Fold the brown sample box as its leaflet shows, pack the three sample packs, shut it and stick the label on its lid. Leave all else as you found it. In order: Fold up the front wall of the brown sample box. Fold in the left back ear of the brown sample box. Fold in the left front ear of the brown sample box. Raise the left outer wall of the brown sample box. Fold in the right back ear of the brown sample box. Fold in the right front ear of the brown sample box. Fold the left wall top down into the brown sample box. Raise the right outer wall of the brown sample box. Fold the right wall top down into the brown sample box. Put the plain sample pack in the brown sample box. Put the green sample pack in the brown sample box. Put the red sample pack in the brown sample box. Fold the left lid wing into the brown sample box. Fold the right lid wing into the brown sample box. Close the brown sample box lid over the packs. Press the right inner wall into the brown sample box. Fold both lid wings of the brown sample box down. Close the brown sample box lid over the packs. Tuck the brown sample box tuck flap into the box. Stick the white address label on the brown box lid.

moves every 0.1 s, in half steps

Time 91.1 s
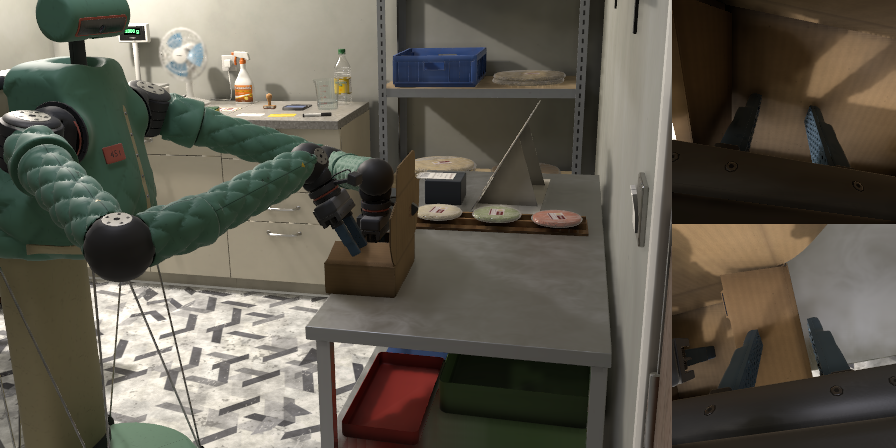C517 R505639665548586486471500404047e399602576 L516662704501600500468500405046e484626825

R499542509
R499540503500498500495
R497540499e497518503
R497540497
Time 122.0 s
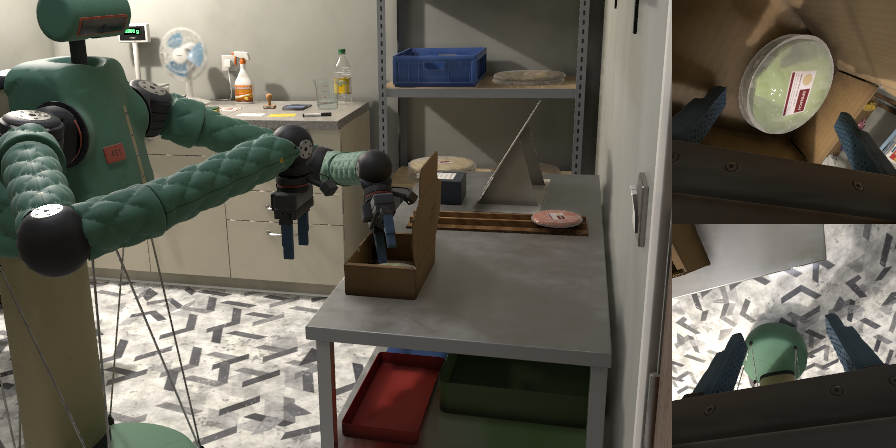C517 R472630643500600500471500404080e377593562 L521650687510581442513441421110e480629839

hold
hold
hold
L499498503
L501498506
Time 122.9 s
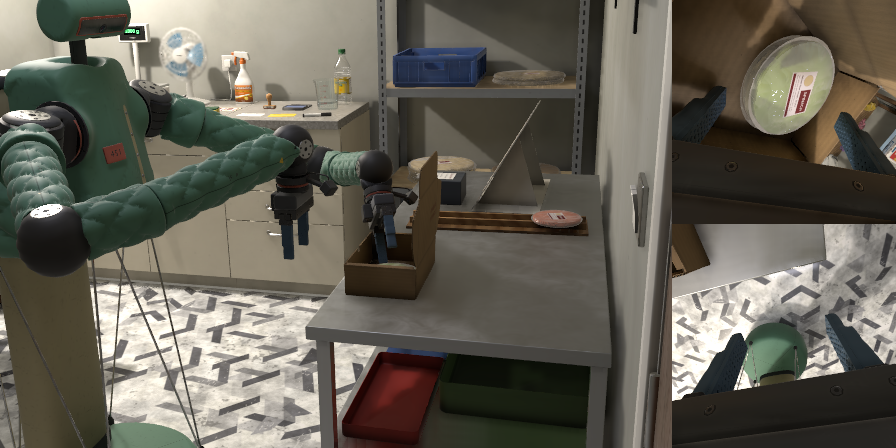C517 R472630643500600500471500404080e377593562 L521650688510581442513441420110e480629839

L495408524e515458509
L496382532e516450513
L496390536499498498500e512458512
L510402554496492495500e502462534
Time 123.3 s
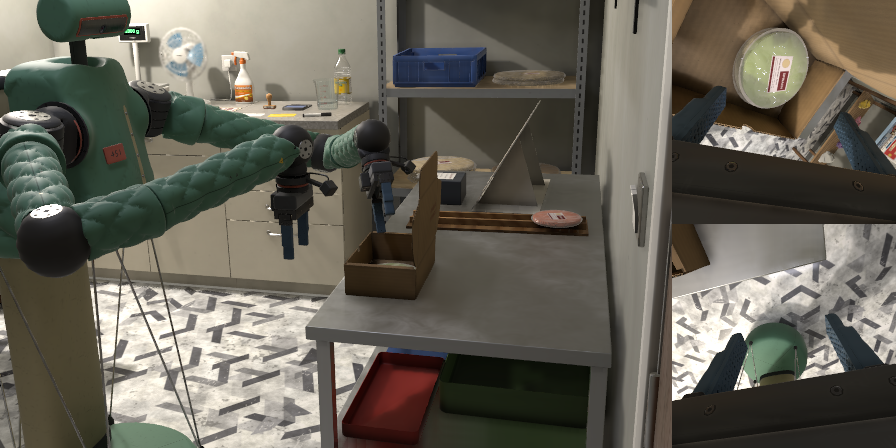C517 R472630643500600500471500404080e377593562 L521632692510581442513441421110e482619843

L521424574491484495500
L537444591489480494500
L548462597488478492500
L561480592487476490500
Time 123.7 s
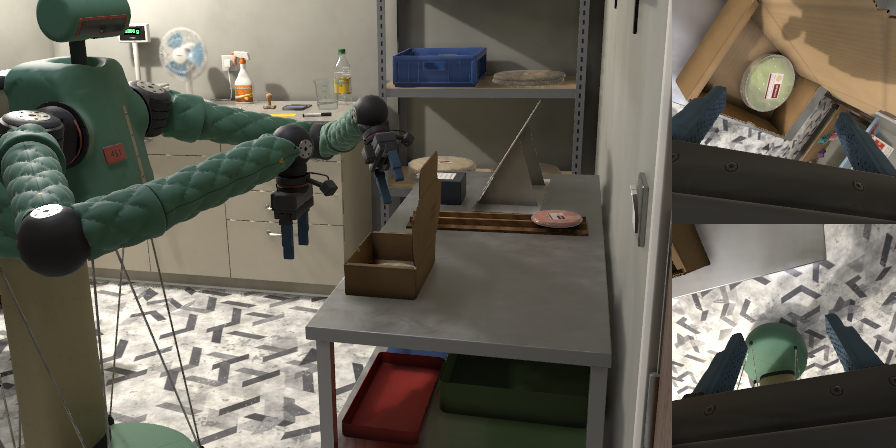C517 R472630643500600500471500404080e377593562 L527618708520576439520435426110e477615858

L574490588487474490500e466504562
L583502582487476490500e468506553
L586504579489476489500e472508542
L588508578489474489500e474514535
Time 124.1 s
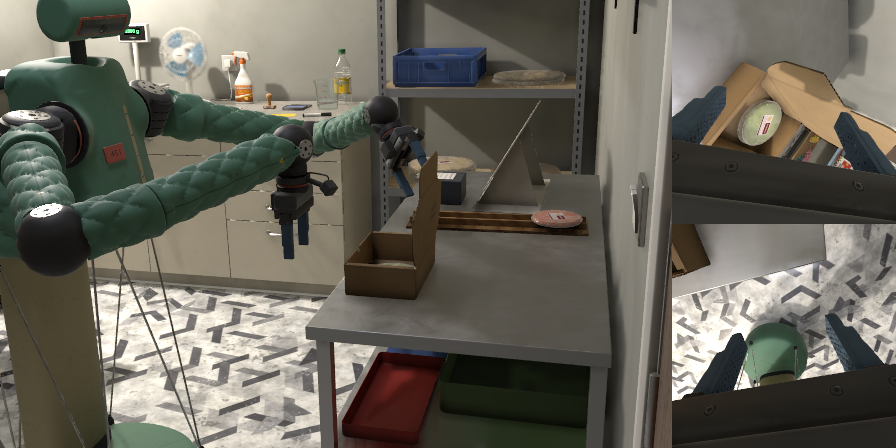C517 R472630643500600500471500404080e377593562 L545617728539568437528427438110e470615872

L587504576487476490500e477512527
L585506577487476490500e478514525
L588504578488474488500e482514519
L584506575489476489500e487516510
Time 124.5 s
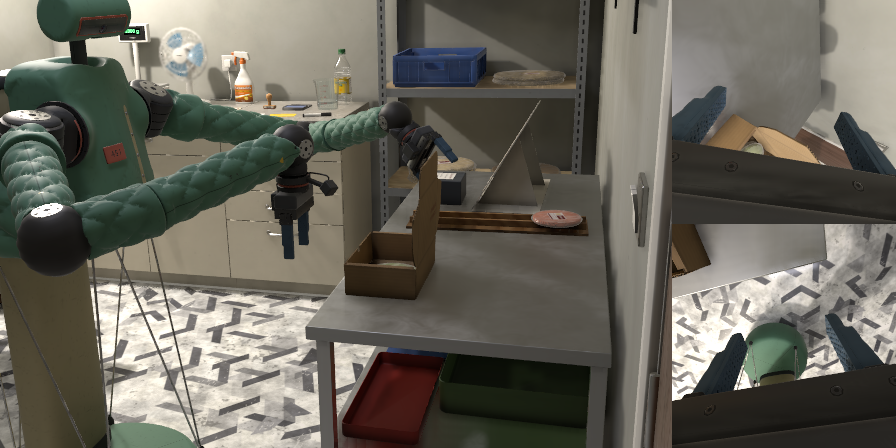C517 R472630643500600500471500404080e377593562 L564619744554559440532419450110e464617879

L588506578487476490500e488518507
L590510575487474490500e493520499
L590514568489474489500
L592518563488474488500
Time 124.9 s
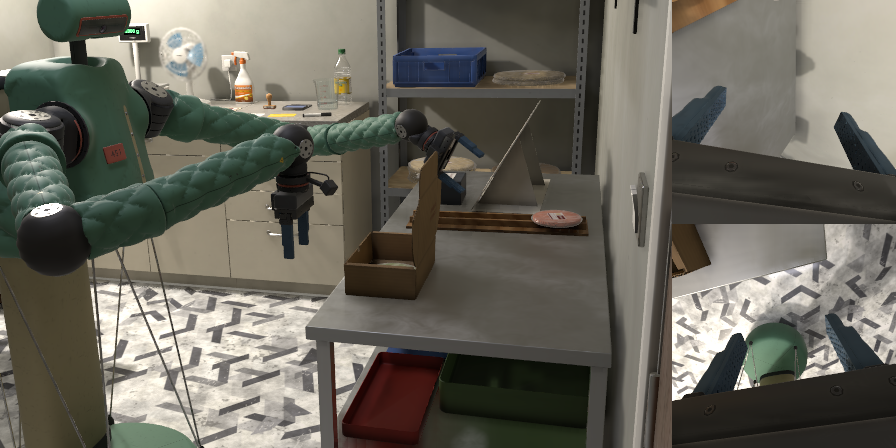C517 R472630643500600500471500404080e377593562 L581621758566551445534414462110e461619881

L593524556486476488500
L596528552487476490500
L597530548489474489500e519538448
L597532544489474489500e524540438
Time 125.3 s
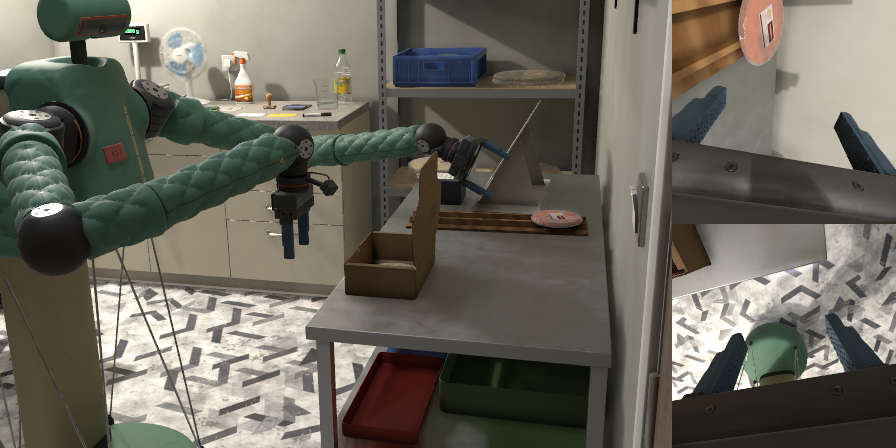C517 R472630643500600500471500404080e377593562 L604628772580540455533408478110e462626876

L591530540489476489500e524542433
L556520524492484492500
hold
hold
